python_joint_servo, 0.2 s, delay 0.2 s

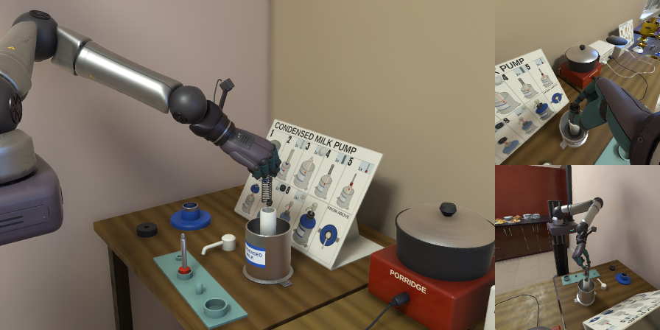R joints -60 77 -72 112 122 26 1, 611 4 255, 51 24 -82, 42 -91 0, 10, tips 15 28 124, 15 62 126, 6 45 63, -10 43 56, -22 42 51. Torso joints 855. Base. Camera -54 -857 644, 55 77 -33, 81 -58 0
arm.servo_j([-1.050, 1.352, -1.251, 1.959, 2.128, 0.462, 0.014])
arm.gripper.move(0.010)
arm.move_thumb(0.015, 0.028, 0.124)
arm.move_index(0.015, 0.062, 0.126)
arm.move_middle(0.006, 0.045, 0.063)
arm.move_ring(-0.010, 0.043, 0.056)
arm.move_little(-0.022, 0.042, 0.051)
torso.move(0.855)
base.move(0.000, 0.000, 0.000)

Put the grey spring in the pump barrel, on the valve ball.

arm.servo_j([-1.042, 1.389, -1.241, 1.948, 2.180, 0.474, -0.002])
arm.gripper.move(0.000)
arm.move_thumb(0.017, 0.040, 0.121)
arm.move_index(0.017, 0.050, 0.122)
arm.move_ring(-0.010, 0.043, 0.055)
arm.move_little(-0.021, 0.041, 0.051)
